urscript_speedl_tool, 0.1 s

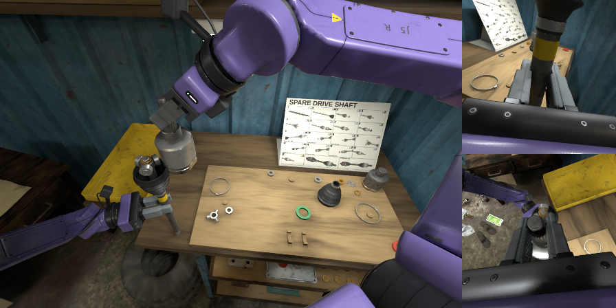R -111 199 293, -72 66 21, 28 0 96, 24. L -186 522 319, 97 -1 25, 25 0 -97, 25. Base. Head -23 45. Camera 713, 0 71 71, 100 0 0

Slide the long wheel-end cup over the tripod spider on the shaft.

speedl(in_tool([0.019, -0.005, 0.030, 0.00, 0.00, 0.00]), a=5) # right
rq_move(218) # right
speedl(in_tool([0.000, 0.000, 0.000, 0.00, 0.00, 0.00]), a=5) # left
rq_move(216) # left
set_base([0.000, 0.000, 0.00])
set_head([0.00, 0.00])
